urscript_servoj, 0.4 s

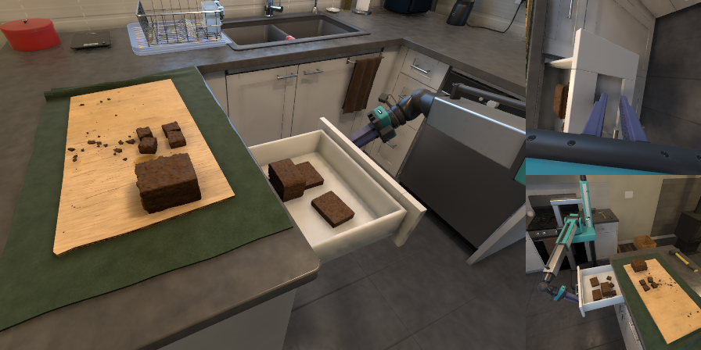R joints 20 76 260 51 -85 -23, 818 -53 46, 20 75 -62, 0 -64 -77, 24. Torso joints 636. Camera 265 495 601, 66 -30 -68, -40 -92 2
servoj([0.3430, 1.3313, 0.260, 0.8969, -1.4814, -0.4057])
rq_move(207)
set_torso([0.636])

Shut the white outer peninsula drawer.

servoj([0.3407, 1.3304, 0.259, 0.8959, -1.4729, -0.3997])
rq_move(227)
